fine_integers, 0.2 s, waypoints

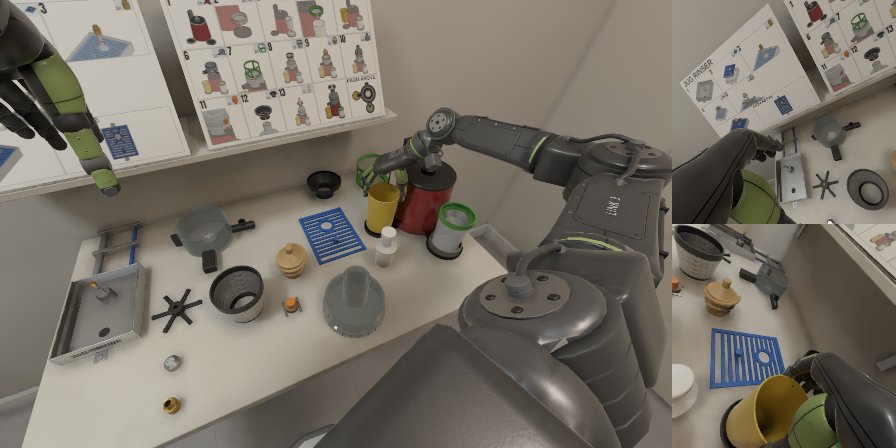R 434 -517 137, 0 0 -100, 82 58 0, 79, tips 15 1 125, 21 95 126, 4 95 125, -12 91 122, -28 91 109. L 426 -24 454, 0 0 -100, -100 0 0, 96, tips 15 12 123, 21 -106 124, 4 -106 125, -13 -107 122, -28 -104 102. Base. Head -40 46. Camera 84 -55 605, 53 -45 -72, -64 -77 0
43389,-51672,13725,14444,27880,51,7921,1531,104,12521,2128,9531,12607,420,9518,12549,-1239,9139,12167,-2772,9117,10854,42639,-2433,45448,22218,-22190,-46,9600,1505,1198,12309,2109,-10566,12424,400,-10620,12530,-1253,-10688,12155,-2814,-10438,10222,0,0,0,-6979,7981

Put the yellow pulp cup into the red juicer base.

43336,-51648,12931,14447,27871,58,6426,1534,1007,12605,2123,9115,12671,424,8954,12544,-1235,9145,12166,-2795,9281,10839,42643,-2418,45450,22210,-22181,-26,9600,1505,1197,12309,2109,-10566,12424,400,-10620,12530,-1253,-10688,12155,-2814,-10438,10222,7,-12,-1,-6975,7976
